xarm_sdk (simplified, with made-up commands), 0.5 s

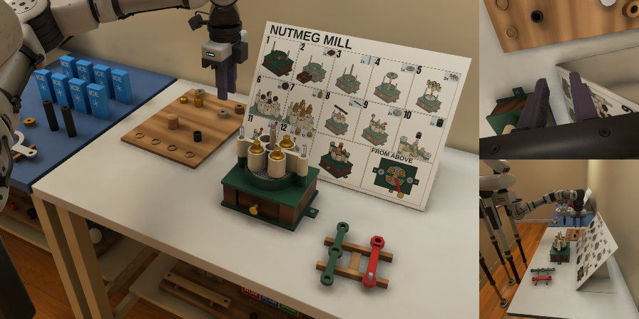R 736 -213 150, 0 0 -100, 98 -17 0, 26. Base. Camera -114 -543 645, 75 27 -60, 33 -95 -1
arm.set_servo_cartesian([735.6, -213.2, 150.0, -179.8, 0.2, 80.0])
arm.set_gripper_position(199)
base.move(0.0, 0.0, 0.0)

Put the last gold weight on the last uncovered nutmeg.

arm.set_servo_cartesian([820.1, -132.0, 109.1, -180.0, 0.0, 80.1])
